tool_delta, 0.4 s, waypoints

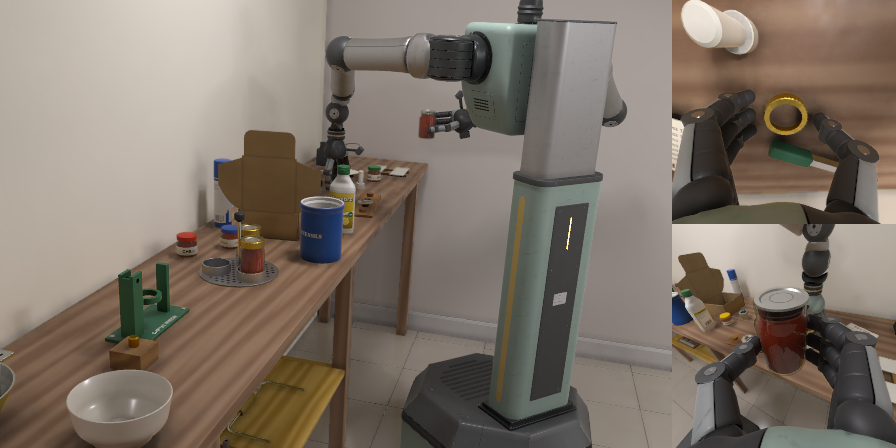R 314 366 2285, -96 20 -19, -19 0 98, 47, tips 0 -33 145, 23 31 147, 0 31 147, -23 31 146. L 18 569 2323, 0 100 -1, -40 -1 -92, 66, tips 0 43 145, 23 -40 147, 0 -41 147, -23 -41 147. Base. Camera 590, 1 29 96, 100 -4 0

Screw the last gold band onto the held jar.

R501500500500500500485t500532488i500483496m500481495r500481495 L500500502500500500489t500493500i500507500m500507500r500507500 B500500500
